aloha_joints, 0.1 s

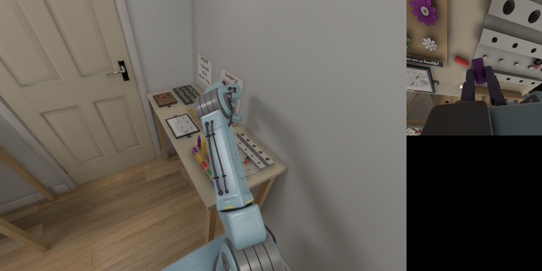R joints 10 57 -39 68 13 80 -10, 621 -300 78, -2 3 -100, -89 -45 0, 18. Torso joints 491. Camera 15 147 663, 67 -34 -66, -45 -89 0
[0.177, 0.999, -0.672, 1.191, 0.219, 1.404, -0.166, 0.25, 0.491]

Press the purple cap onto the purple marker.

[0.197, 0.965, -0.629, 1.187, 0.156, 1.697, -0.145, 0.12, 0.491]
